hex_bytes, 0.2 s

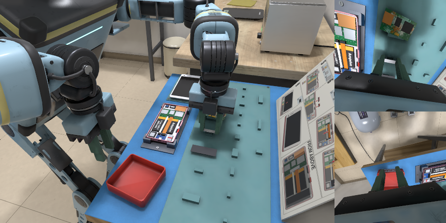R -157 399 386, 9 100 -3, 31 0 95, 29. L 99 445 503, -1 100 0, 95 0 -32, 30. Base. Camera 468, -2 61 79, 100 4 0

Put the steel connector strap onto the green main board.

800800800800800800BB38137A474E800800800CC7800800800
